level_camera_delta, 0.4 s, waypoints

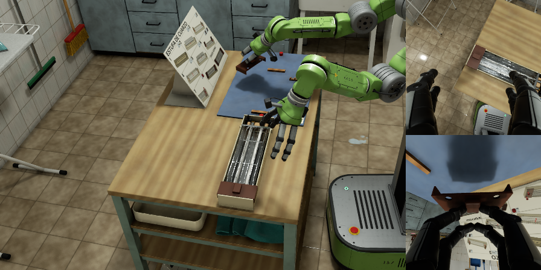R 88 1099 1769, -47 74 48, -71 0 -70, 21, tips 18 -19 147, 18 18 147, -18 8 143, -18 -5 143. L 118 973 1081, -44 90 -4, -13 -1 99, 126, tips 18 74 147, 18 -74 147, -18 -74 147, -18 74 147. Base. Camera 1246, -7 65 75, 99 10 0

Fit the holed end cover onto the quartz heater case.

R465500423499441500485t500510497i500486495m500498499r500502498 L500500500 B500500500
